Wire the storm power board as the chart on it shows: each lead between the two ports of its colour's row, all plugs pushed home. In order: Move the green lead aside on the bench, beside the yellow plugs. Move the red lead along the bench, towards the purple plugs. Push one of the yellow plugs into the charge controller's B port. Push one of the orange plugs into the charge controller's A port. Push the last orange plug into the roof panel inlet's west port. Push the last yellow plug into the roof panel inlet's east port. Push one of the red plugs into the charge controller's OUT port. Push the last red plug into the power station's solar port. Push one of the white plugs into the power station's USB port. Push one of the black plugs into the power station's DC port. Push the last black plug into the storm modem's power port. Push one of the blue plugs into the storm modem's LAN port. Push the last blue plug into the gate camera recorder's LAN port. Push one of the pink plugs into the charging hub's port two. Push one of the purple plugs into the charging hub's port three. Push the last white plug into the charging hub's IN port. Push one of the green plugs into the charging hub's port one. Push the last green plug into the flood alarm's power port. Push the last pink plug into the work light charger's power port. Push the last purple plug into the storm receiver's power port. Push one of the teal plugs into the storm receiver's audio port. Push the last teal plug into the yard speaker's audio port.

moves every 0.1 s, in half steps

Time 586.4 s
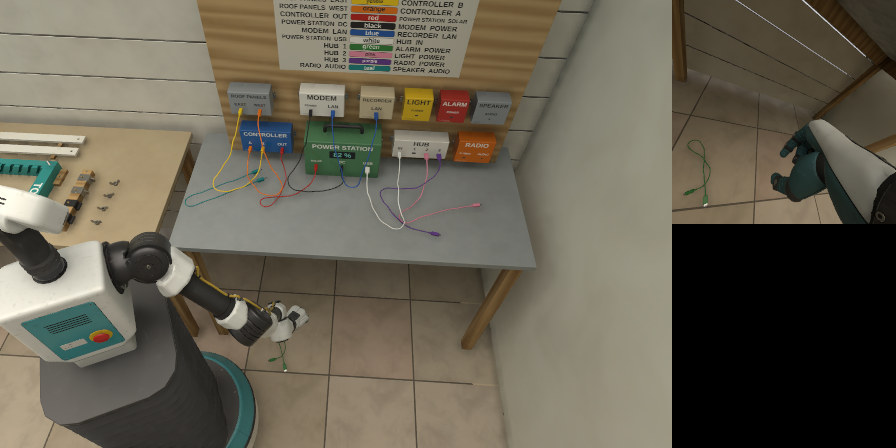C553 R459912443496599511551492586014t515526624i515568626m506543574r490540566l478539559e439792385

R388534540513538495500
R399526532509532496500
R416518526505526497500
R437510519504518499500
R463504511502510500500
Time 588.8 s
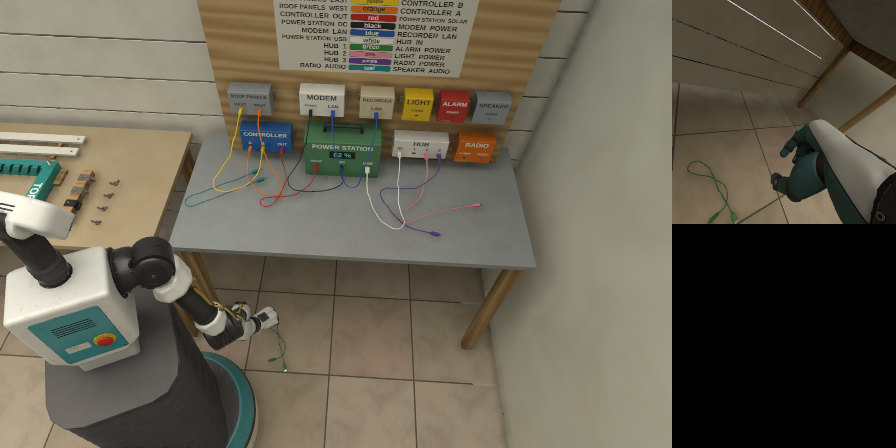C553 R435928451503598519573484567014t515526624i515568626m506543574r490540566l478539559e419812390

R500552498e489550515
R500548498e494546510
R498544500e497546505
R500540500e502544501
R500542500500500498500e502544501
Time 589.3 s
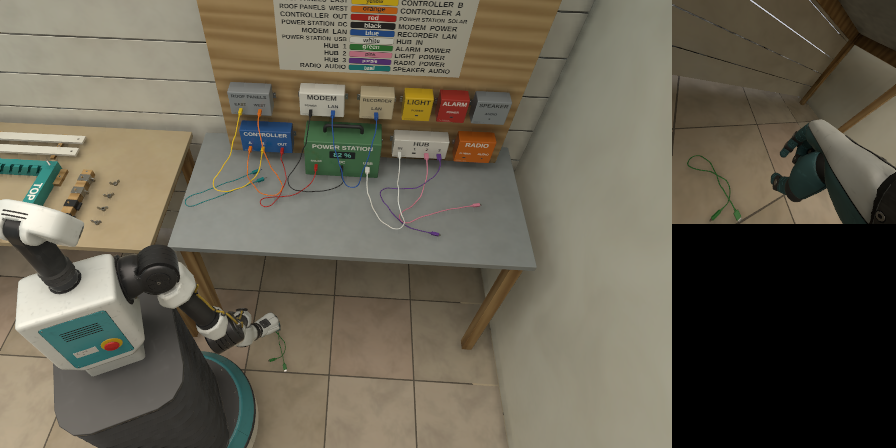C553 R435940451503598519573484567014t515526624i515568626m506543574r490540566l478539559e417823392

R500540498e504544501
R500544498e501546504
R500544498e499544504
R498542500e501544504
R498540500498500500500e504542501
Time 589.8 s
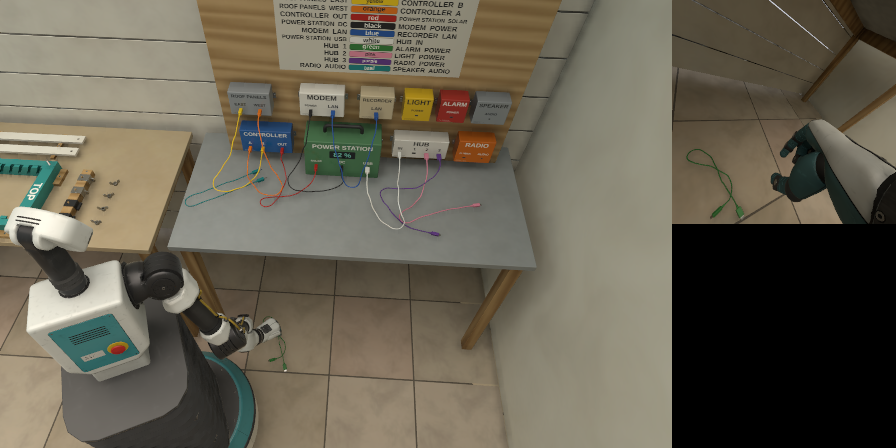C553 R435952450504598519573484567014t515526624i515568626m506543574r490540566l478539559e417835392

R500542500e503544503
R500542498e503544503
R500540498e502544502
R500538500e502544502
R500540500e502544502
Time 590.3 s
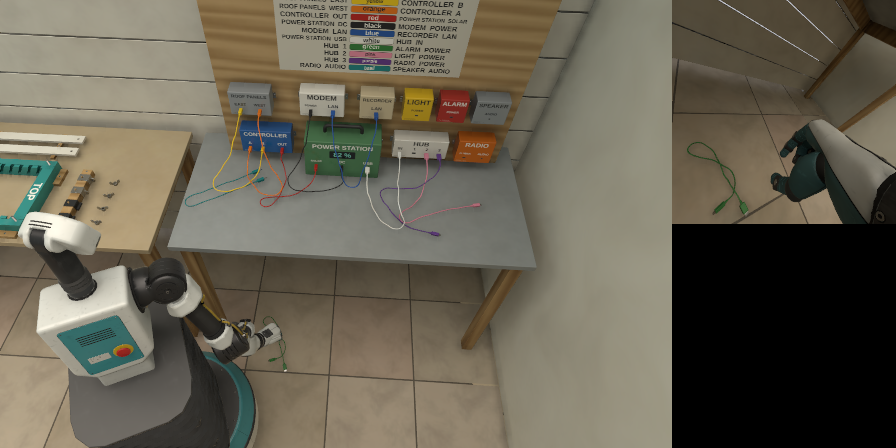C553 R435962450504598518573485567014t515526624i515568626m506543574r490540566l478539559e418845392

R500544500e499546504
R500542500e501546504
R498540500e502544502
R500542498e502544502
R500546498e501548504
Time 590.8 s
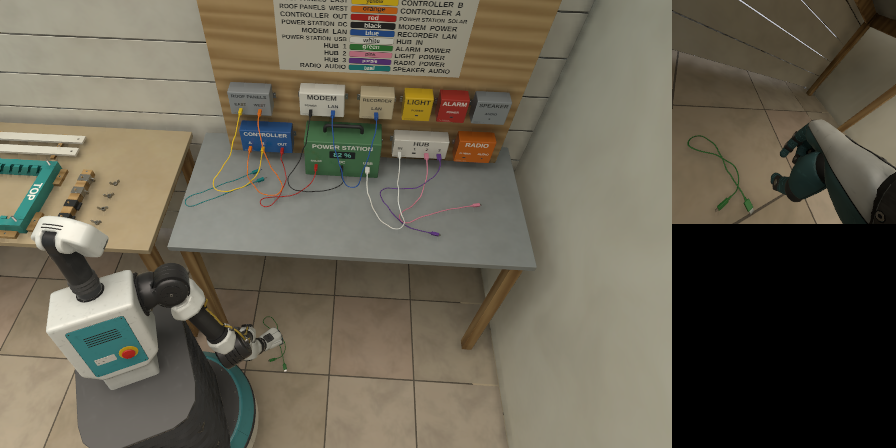C553 R435974450504598518573485567014t515526624i515568626m506543574r490540566l478539559e418857392

R500544500e501548504
R500540500e504544501
R500540498e504544501
R500540500e504544501
R500542498e502546502
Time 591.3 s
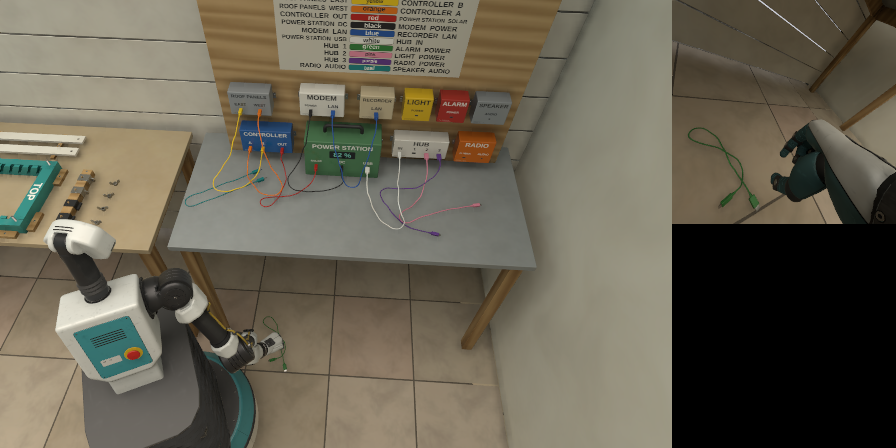C553 R435986450504598518573485567014t515526624i515568626m506543574r490540566l478539559e419868393

R498540500e504544501
R498540500e504544501
R500540502e505546503
R500540502e505546503
R498540502e503546504
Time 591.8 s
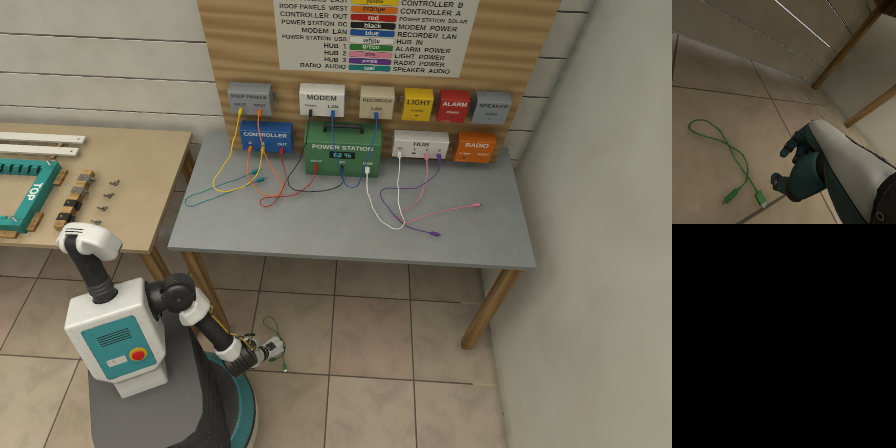C553 R435997450504598518573485567014t515526624i515568626m506543574r490540566l478539559e421879393

R498540502e503546504
R498534502502500500500e506540501
R498528502e512536498
R498520502e512526498
R499510504e506516501
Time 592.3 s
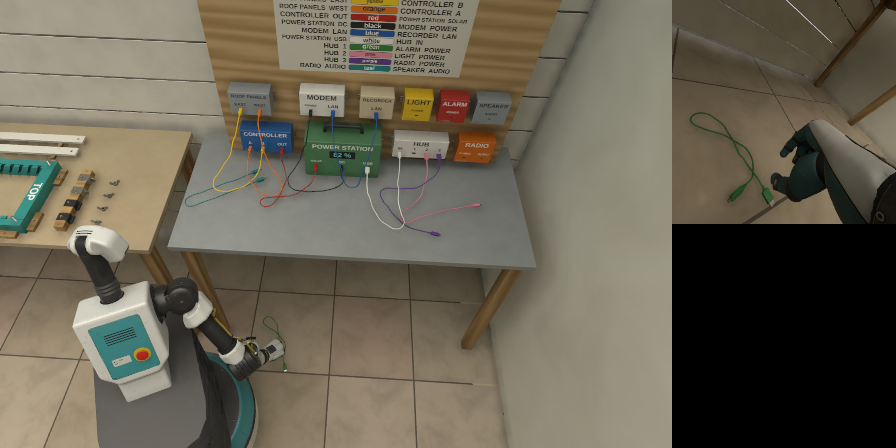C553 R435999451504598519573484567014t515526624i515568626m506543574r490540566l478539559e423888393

R499502504502500502500
hold
R500500498
hold
hold
B501499496
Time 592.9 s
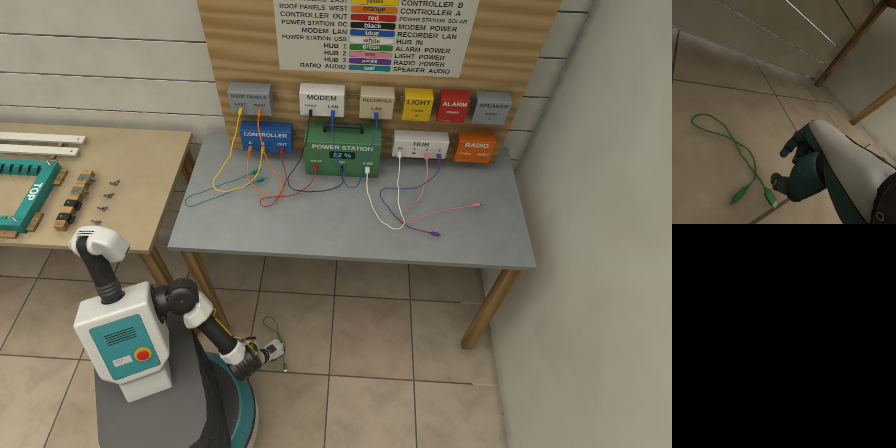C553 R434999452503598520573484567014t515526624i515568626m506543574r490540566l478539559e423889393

B503495484
B506488467
B509482450
B512478438
B513476433
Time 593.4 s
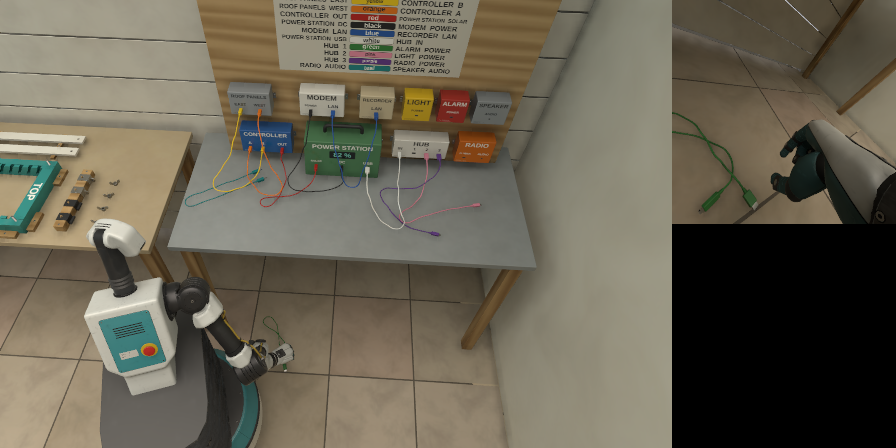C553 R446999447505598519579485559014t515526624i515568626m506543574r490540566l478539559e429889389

B512476434
B510479441
B508484455
B505491473
hold
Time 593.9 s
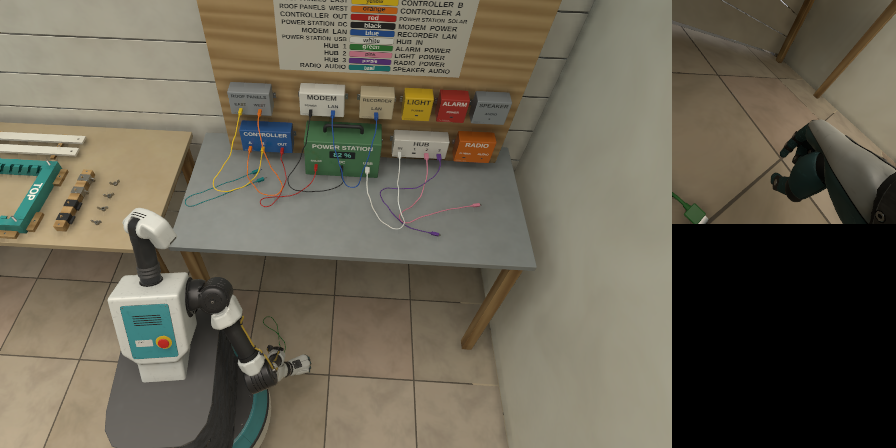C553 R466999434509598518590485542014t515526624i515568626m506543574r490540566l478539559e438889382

hold
hold
hold
R500498500
hold
hold
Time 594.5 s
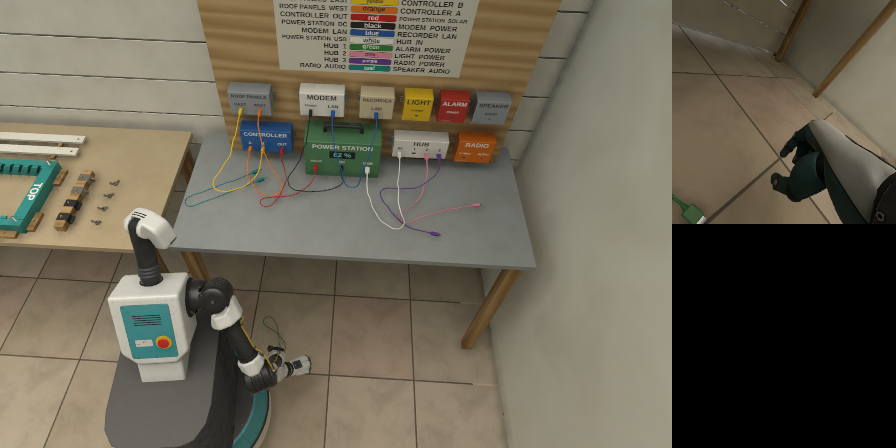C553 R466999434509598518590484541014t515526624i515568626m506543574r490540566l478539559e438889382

hold
R485512510492502506500t500498500i500502500
R468530521485504510500
R459540530481506515500
R458540527479506516500
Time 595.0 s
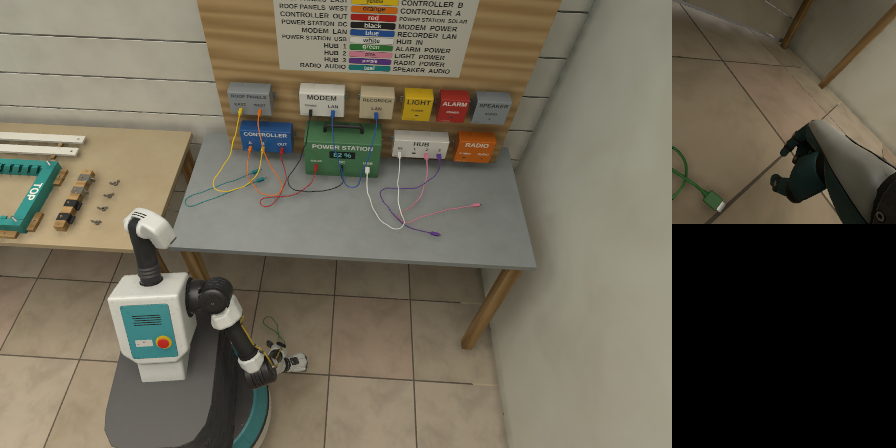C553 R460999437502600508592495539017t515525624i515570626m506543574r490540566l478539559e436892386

R460538528479506516500
R460538528481506515500
R460540528481506515500
R460540528481506515500
R462538527479506516500
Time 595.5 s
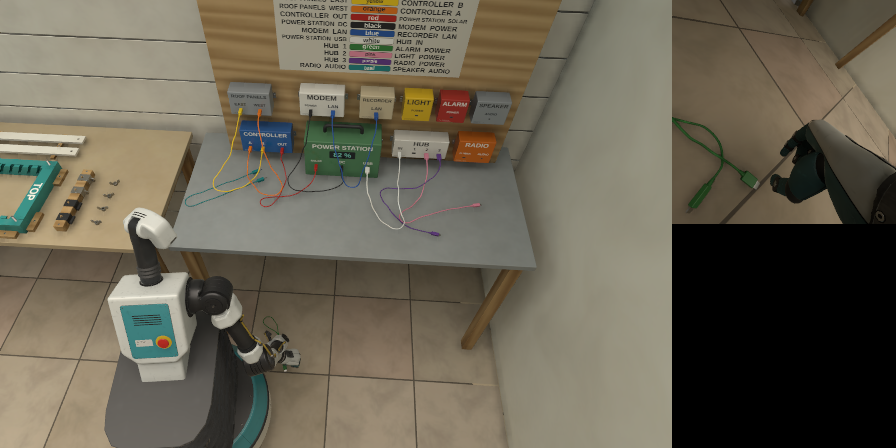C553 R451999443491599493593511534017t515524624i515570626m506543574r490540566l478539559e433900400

R464536526481506515500
R475524517487504509500
hold
hold
hold
hold
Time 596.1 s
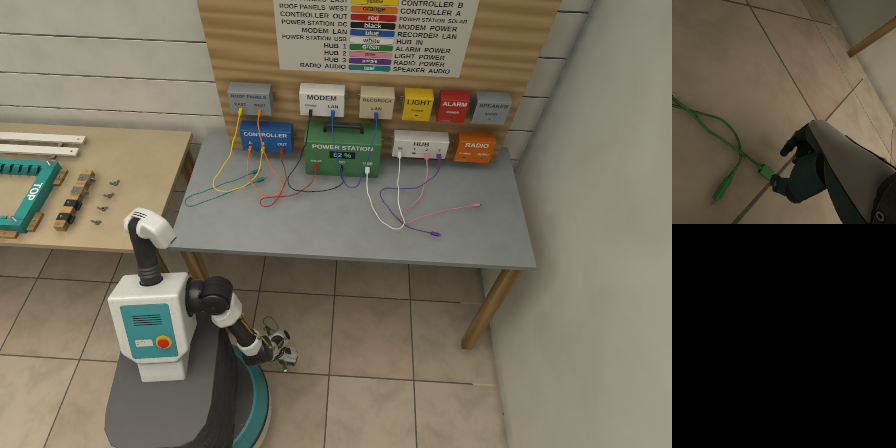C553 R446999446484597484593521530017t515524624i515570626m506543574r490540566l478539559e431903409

hold
hold
hold
R501496497
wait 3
R494518501503500501500
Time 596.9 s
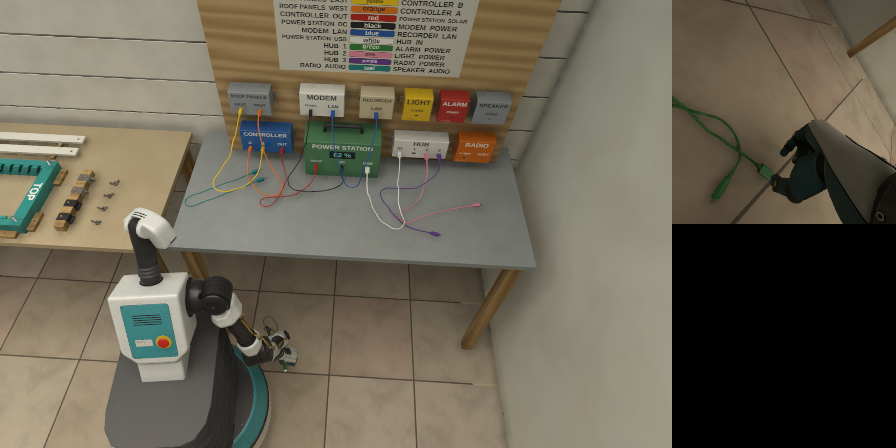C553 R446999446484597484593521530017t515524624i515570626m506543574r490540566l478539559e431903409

R487540500504502503500
R483544498503502501500
R487532496
R493520495
R494512497
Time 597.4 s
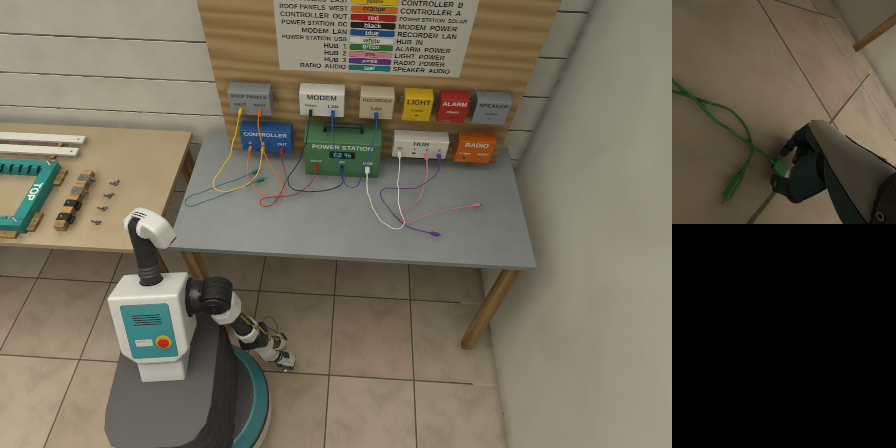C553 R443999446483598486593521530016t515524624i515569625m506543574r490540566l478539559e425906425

R496504497
hold
Rt501505501i500498501
R493500495499500503500
Rt500505500i500498501
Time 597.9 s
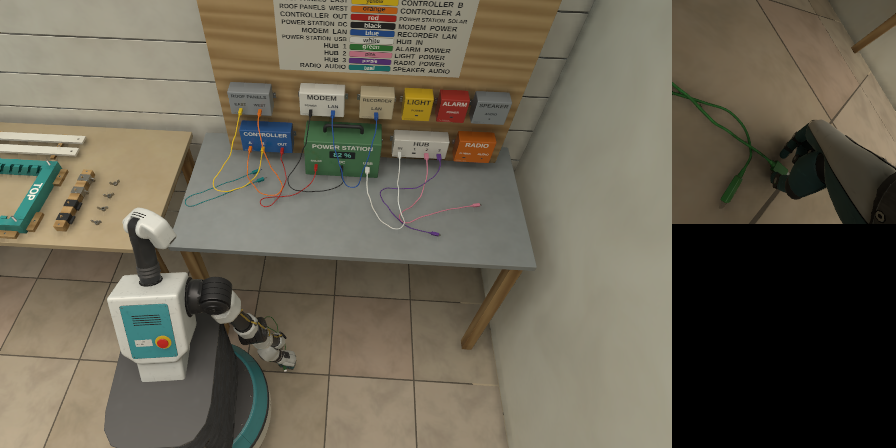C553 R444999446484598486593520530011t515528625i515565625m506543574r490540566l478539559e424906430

Rt500506499i500497500
Rt499506499i500496500
Rt500505500
hold
Rt500503500i501495500
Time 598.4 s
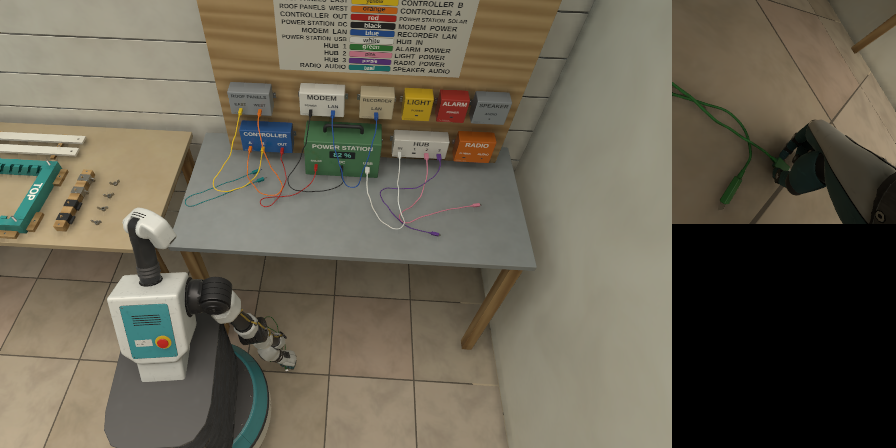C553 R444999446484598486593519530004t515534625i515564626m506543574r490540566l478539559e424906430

Rt500499500
Rt500501500i500498500
Rt501507498i501493498m500500499r500500499
Rt501514496i502487496m500500497r500500497l501500498
Rt502517494i503482494
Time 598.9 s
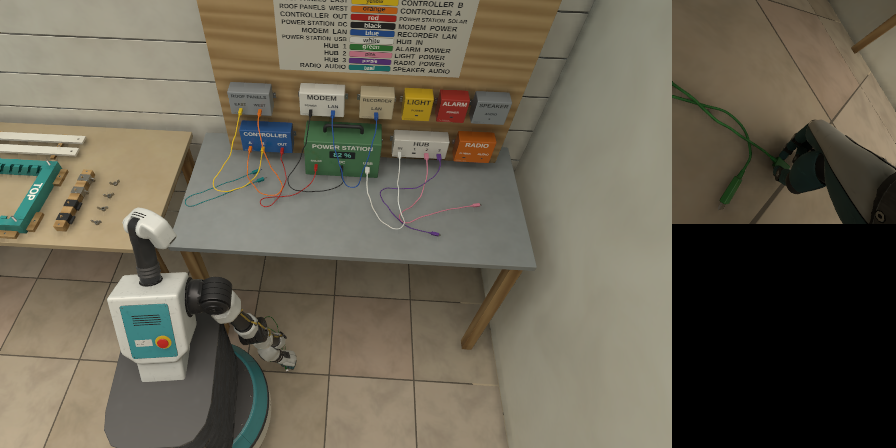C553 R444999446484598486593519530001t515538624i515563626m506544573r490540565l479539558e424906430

Rt500510497i502486496m500500497r500500497l501501497
Rt500503499i501492498m500500497r500500497
Rt500504499i501491498m500500497l500500498
Rt501505498i502490497m500500497r500501498l500500498
Rt501507498i502489497m500500497r500501498
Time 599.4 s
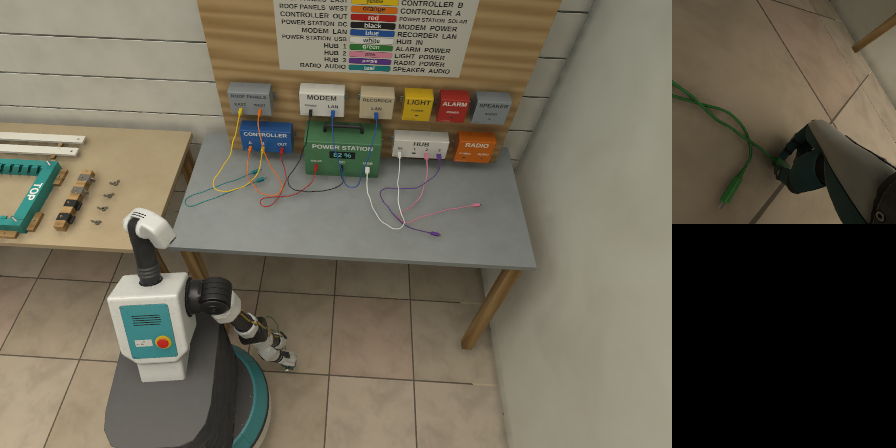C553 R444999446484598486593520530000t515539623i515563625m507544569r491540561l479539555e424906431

Rt501508497i502488496l500501498
Rt501509497i502487496m500500498r499501498
Rt501510497i502486496
Rt501511496i502485495m500501498r499501498l500501499
R493496495i503483495r500501498l500501498
R494490497t502512495i503483494m500501498
R497476499503500501500
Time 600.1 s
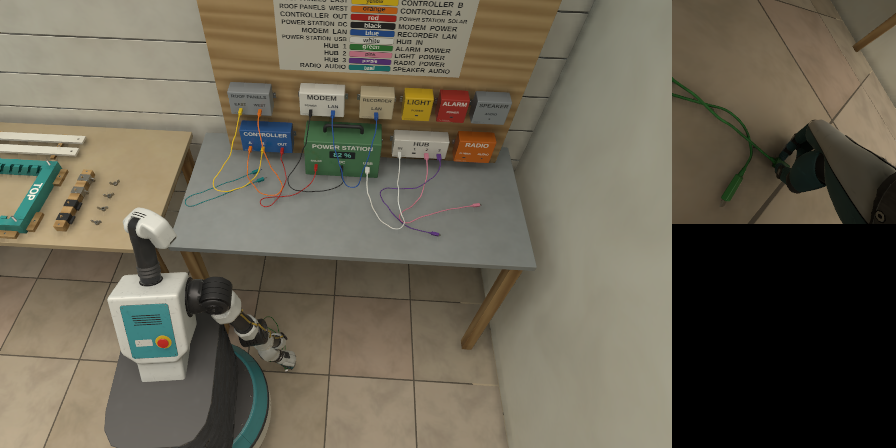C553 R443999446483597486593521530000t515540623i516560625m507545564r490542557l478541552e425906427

R505462502510498497500t502514495i502487496m500500499r500501499
R508462503512498496500
R503478501t504515494i501490497m500500499r500501499
Rt505516494i501489496
R500496500
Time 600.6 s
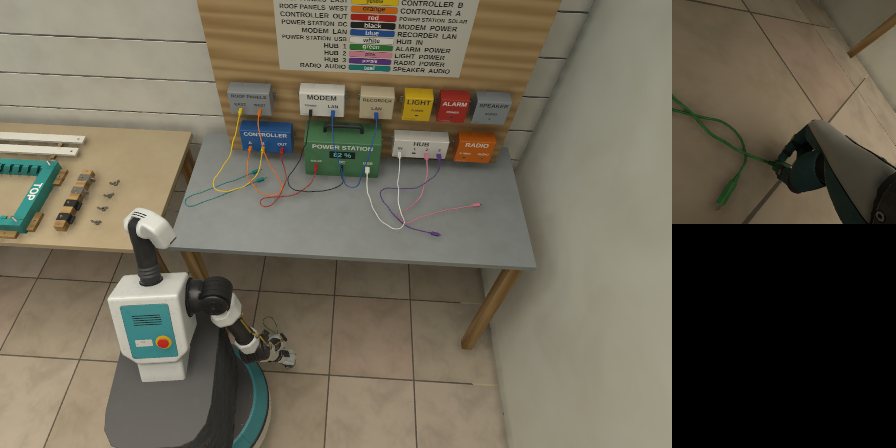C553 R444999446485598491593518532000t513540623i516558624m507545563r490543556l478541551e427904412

hold
hold
hold
hold
hold
R513490491504498495500t506516493l500501499
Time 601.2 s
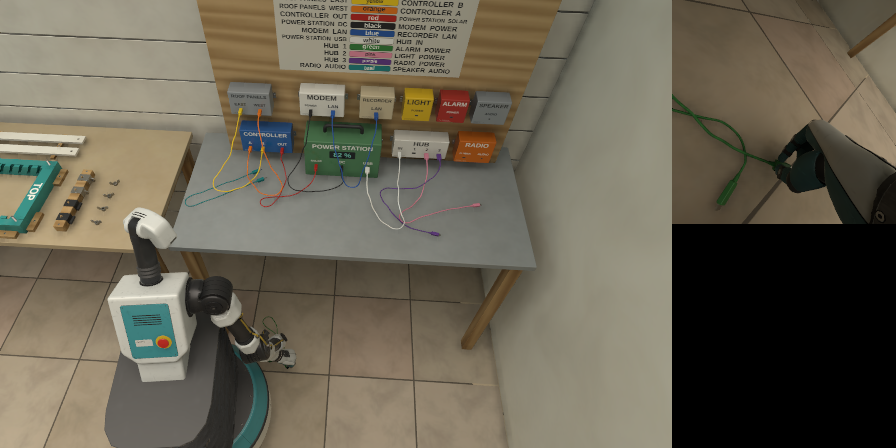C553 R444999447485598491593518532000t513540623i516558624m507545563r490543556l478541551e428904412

R526480482507498492500
R542470471509496486500
R548462470510496485500
R551452469514494484500
R551444469516494483500
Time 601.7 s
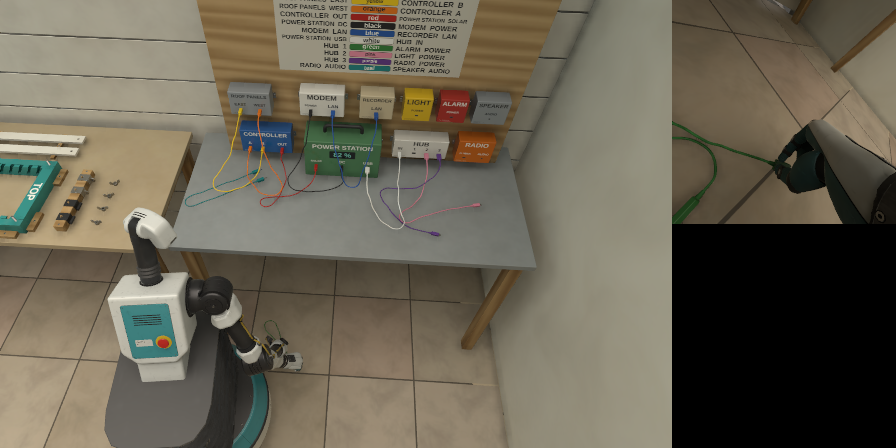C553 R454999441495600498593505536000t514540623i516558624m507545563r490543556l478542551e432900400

R547438473518492482500
R541436479518492484500
R535434484518490486500
R526438489518492491500t507517494i502490497
R517446493516492492500
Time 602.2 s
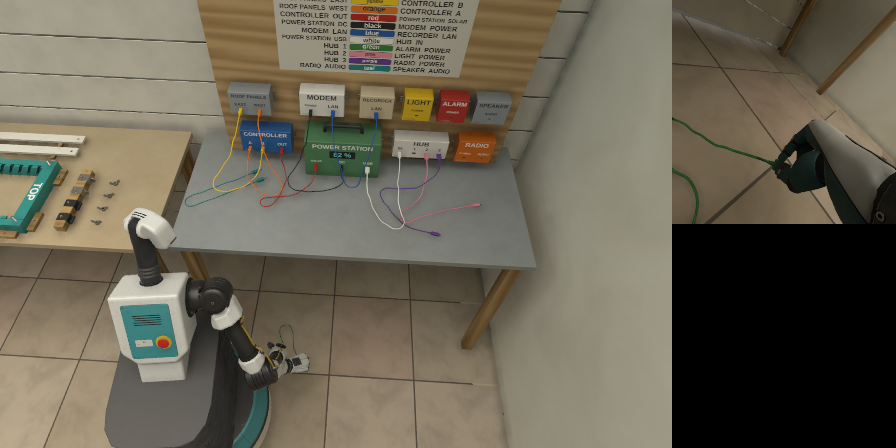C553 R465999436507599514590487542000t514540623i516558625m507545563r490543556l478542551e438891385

R512456496512494494500
R506472499507496496500
Rt505516493i501488496
R500496500502500499500
hold
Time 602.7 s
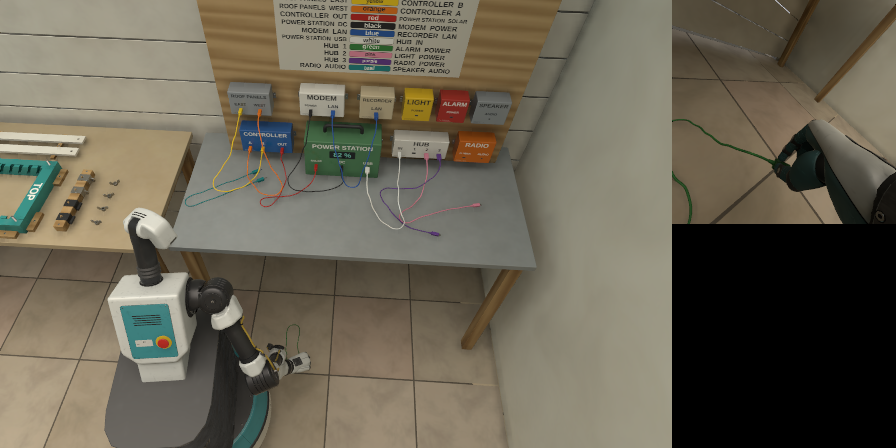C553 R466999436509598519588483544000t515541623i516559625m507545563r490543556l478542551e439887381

hold
hold
R498496501
R499490503e498494501
R499480503e498488501
R499472503502500499500e498478501
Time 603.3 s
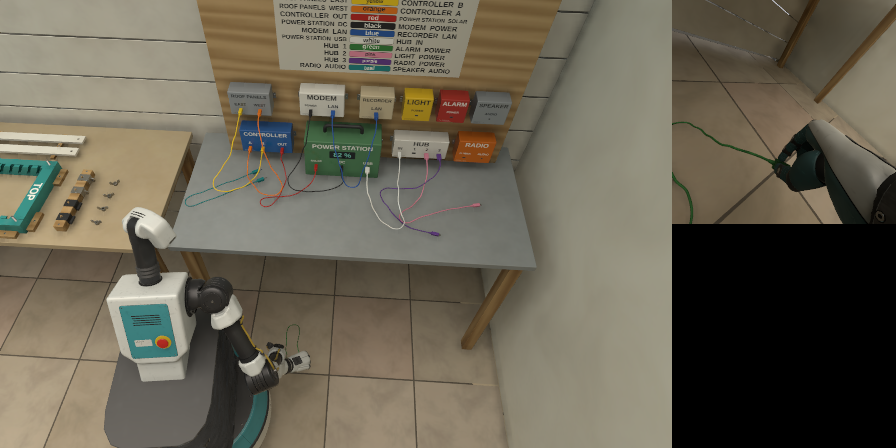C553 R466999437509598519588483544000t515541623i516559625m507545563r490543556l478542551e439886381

R500466500e496472500
R499460503e496464500
R499450503e497458499
R498446501501500502500e500452496
R500442500e501448493
